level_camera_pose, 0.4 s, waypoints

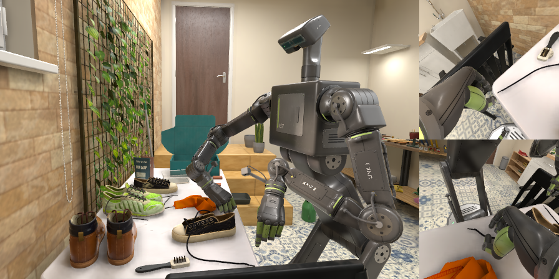R 78 448 1046, 22 94 26, 78 0 -63, 7, tips 17 32 106, 18 63 108, 6 44 75, -10 40 66, -21 39 60. L 150 395 717, -19 98 4, 23 0 97, 6, tips 15 -32 124, 15 -61 125, 6 -44 74, -10 -40 66, -21 -39 59. Base. Camera 467, 0 13 99, 100 -2 0
R519612511522594526578500437007t500500500i500500500m500500500r500500500l500500500 L537599429481598504523500597006t500500500i500500500m500500500r500500500l500500500 B500500500

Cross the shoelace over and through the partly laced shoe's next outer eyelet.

R518619511520594528580501441007m499500500l501500500 Li500499500m500500499r500500499
